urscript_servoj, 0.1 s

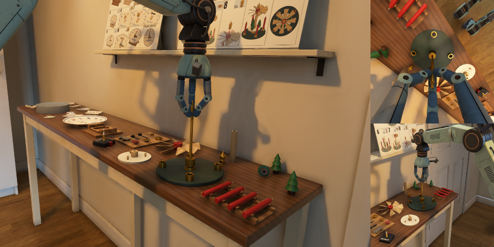R joints 11 18 75 2 75 -117, 521 -91 174, 0 0 -100, -28 96 0, 3, tips 0 -10 147, 10 4 147, -6 4 146. Torso joints 124. Base. Camera -22 -582 305, 71 67 -22, 69 -72 4
servoj([0.1854, 0.3090, 1.3134, 0.0436, 1.3088, -2.0505])
rq_move(250)
set_thumb([0.000, -0.010, 0.147])
set_index([0.010, 0.004, 0.147])
set_middle([-0.006, 0.004, 0.146])
set_torso([0.124])
set_base([0.000, 0.000, 0.0000])

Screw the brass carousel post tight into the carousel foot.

servoj([0.1860, 0.3110, 1.3104, 0.0466, 1.3165, -1.5462])
rq_move(255)
set_thumb([0.000, 0.002, 0.140])
set_index([-0.008, -0.004, 0.136])
set_middle([0.007, -0.005, 0.137])
set_base([0.000, 0.000, 0.0001])
